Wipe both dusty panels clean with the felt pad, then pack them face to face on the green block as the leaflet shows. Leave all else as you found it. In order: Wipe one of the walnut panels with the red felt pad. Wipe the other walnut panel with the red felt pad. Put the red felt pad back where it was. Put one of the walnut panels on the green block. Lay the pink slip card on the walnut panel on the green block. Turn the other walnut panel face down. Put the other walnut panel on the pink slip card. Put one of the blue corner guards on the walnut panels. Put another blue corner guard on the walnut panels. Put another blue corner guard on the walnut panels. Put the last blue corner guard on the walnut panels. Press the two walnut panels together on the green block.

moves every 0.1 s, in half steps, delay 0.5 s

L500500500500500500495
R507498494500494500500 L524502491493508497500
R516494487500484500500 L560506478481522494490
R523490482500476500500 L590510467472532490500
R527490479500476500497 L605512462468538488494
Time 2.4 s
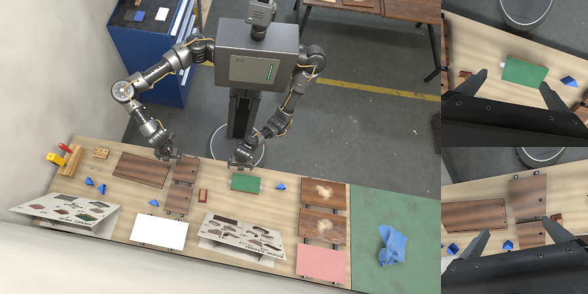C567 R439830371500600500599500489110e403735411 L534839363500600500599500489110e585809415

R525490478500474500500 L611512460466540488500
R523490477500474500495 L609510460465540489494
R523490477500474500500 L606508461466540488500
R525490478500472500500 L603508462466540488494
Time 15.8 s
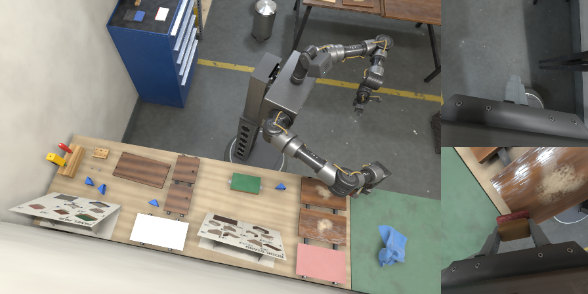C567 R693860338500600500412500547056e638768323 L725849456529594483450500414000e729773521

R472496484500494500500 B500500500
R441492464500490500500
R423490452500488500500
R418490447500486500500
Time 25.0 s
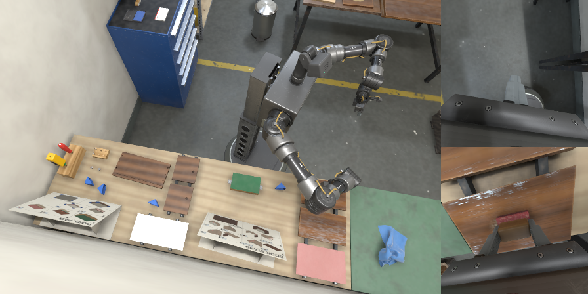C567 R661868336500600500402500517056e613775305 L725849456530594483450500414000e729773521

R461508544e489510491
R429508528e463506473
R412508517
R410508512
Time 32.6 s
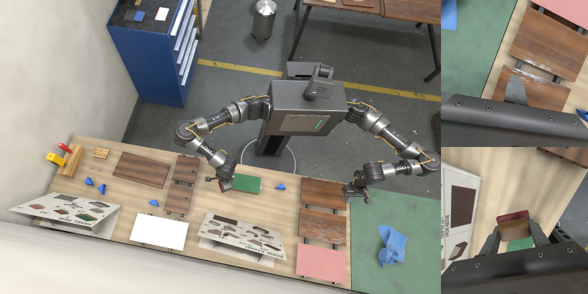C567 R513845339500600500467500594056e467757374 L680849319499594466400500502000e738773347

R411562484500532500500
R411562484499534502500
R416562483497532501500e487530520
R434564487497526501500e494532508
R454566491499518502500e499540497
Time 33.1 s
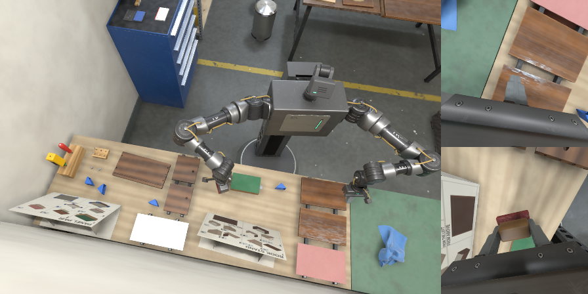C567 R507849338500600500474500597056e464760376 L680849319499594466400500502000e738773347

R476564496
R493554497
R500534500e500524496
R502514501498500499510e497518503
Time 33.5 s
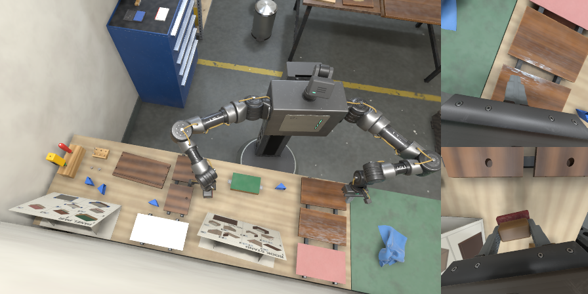C567 R488863334500600500499500600056e461768382 L680849319499594466400500502000e738773347

R502504501
hold
R500502500
R500498500500500500518
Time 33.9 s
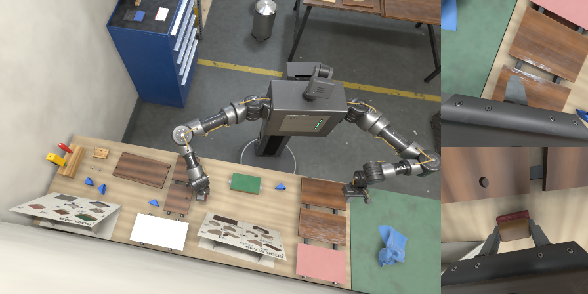C567 R482876333500600500507500600056e461776380 L680849319499594466400500502000e738773347

hold
hold
R500500500
hold
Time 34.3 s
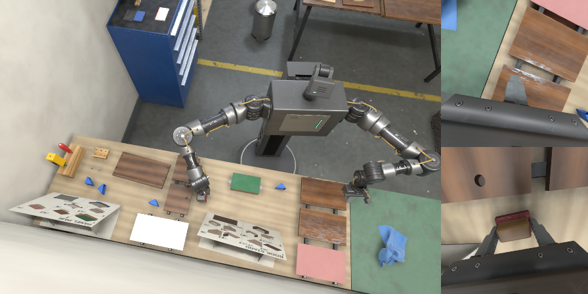C567 R482879333500600500507500600066e461778381 L680849319499594466400500502000e738773347

hold
hold
R502470501 L502504490503502499500
R507442499500498500496 L504510480504502500500e499496502
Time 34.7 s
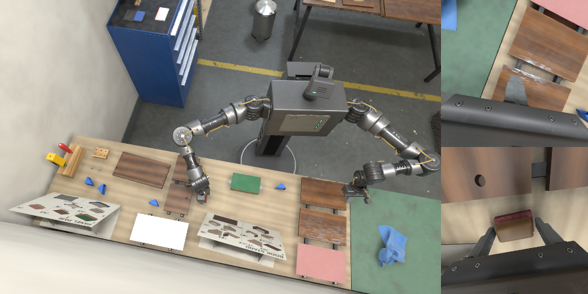C567 R482878333500600500507500600084e461778381 L680849319499594466400500502000e738773347

R530434491500492500500e502476494 L506512476504502500500e505494504
R556444485502482501488e515468470 L506510476504504500500e504492502
R583466475499474502500 L506510476504504500500e500494500
R598490470499470502493 L507514475504502500500e500494500
R603500468499468502500 L505512474504502500500e494490498
R605502469499466502493 L504512471504504500500e490488493
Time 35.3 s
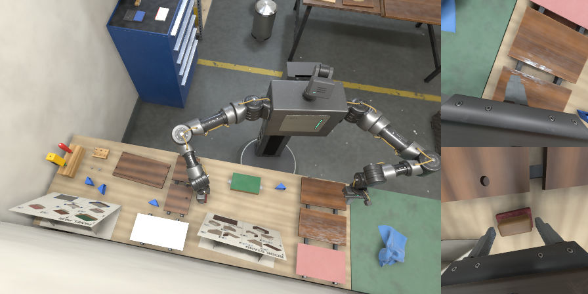C567 R482872332500600499506501600084e460776382 L680851317500595468400500502000e738773347

R604504471499466502500 L506512472504504500500e493492495
R605502469499466502493 L506514472504504500500
R605502469499468502500 L506516472507504499500
R604500466498468499493 L506514470507504499500
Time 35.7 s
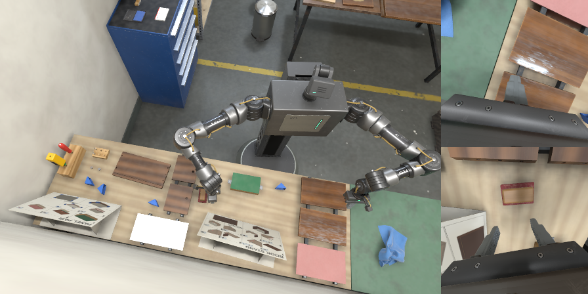C567 R502865327499600499486501599065e468772368 L682853311499596471400500505000e738771347

R605502469498466499500 L506514470504504500500
R602502470499466502492e589498436 L506512472504504500500
R605502469499468502500e593494440 L506512472504504500500
R606502467497468501493e592496448 L506514470505502498500
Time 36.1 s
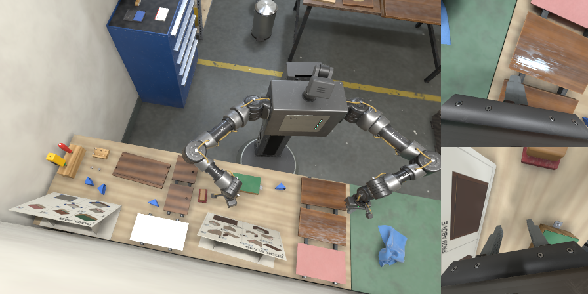C567 R521865322498600498464501593051e479771355 L683856306498597475400500508000e736770346

R605502469497466501500 L508514471507502499500
R603502468499466502493 L506512472506504501500
R603502468499468502500 L506512472504504500500
R605502469497468501493 L505512474504504500500
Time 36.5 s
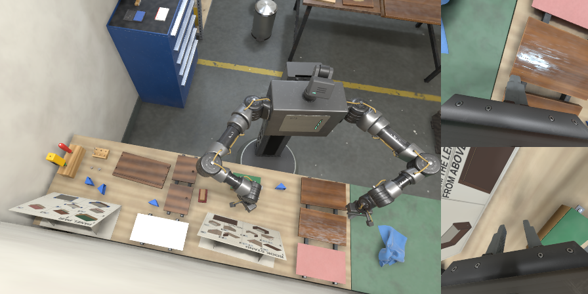C567 R544866316497600497442501581036e496771341 L684859299498598479401501511000e734772344

R605502469497468501500 L504512476504504500500
R602502470497468501494e604496486 L504510476503502499500
R603500468497466501500 L503510477503502499500
R605500469497466501493 L504510480505504498500
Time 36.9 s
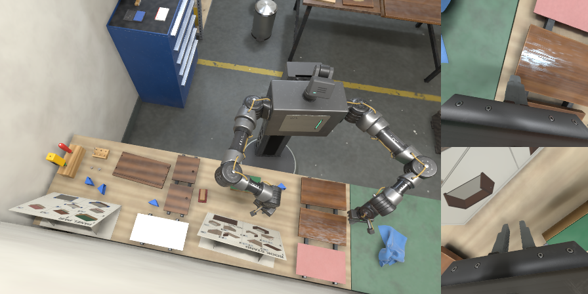C567 R567866309497600495423501564022e518771331 L686862293498599484401500513000e730773341

R602502470499468502500 L504510480
R595502471499470502500 L504508480503502499500
R560500482498482499500 L504504486
R520500493498494499500
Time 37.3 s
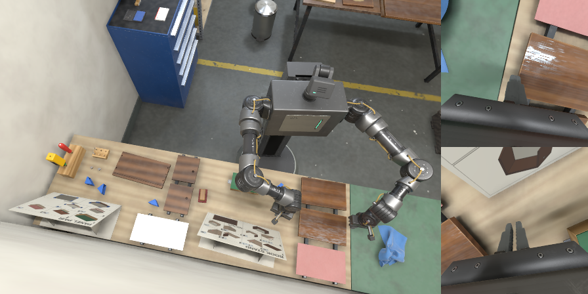C567 R590867303497600493410500544007e541771327 L687865287498599488401500516000e726775338

L497498501500500500500
hold
hold
hold
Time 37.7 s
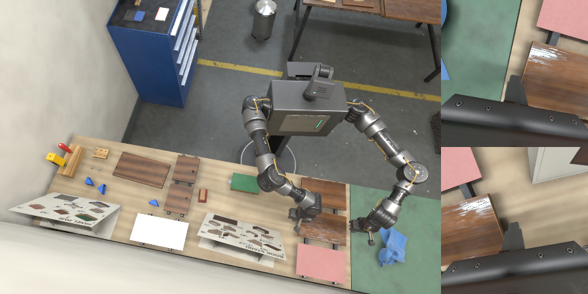C567 R612867297498600492402499520000e565773329 L688867283498600491402500518000e721776336

hold
L502500501
hold
L500500500
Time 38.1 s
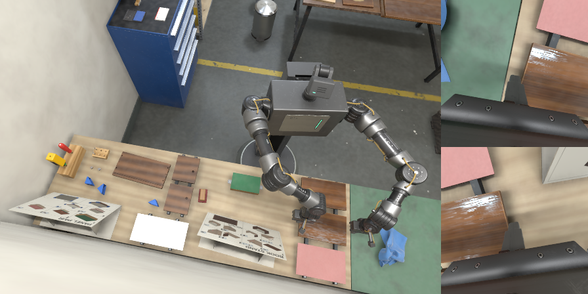C567 R615867296498600492402500518000e568773329 L688867282498600491402500518000e721776335

hold
hold
R501520503 L497520501
R502540505500502500500 L495540502500502500500
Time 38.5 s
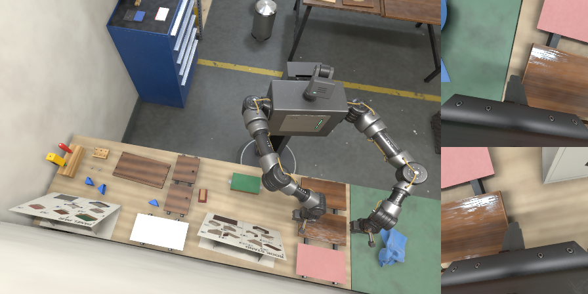C567 R615867296498600492402500518000e568773329 L688867282498600491402500518000e721776336

R501548507 L493548501
R502542505500502500500 L492542499500502500500
R506524501 L490526502
R513508499 L485508504
R516500498 L484498506
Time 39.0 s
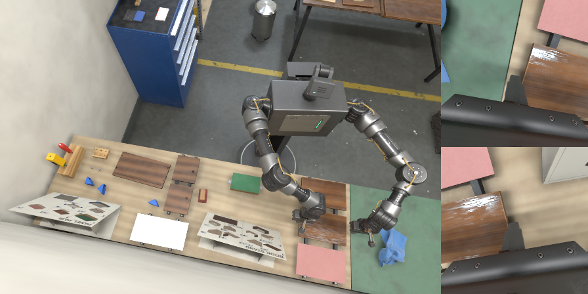C567 R615869296498600491402500518000e568774329 L688869282498600491402500518000e721777335

R516498498 L485498504
L486500503
R513498499499500497500
hold
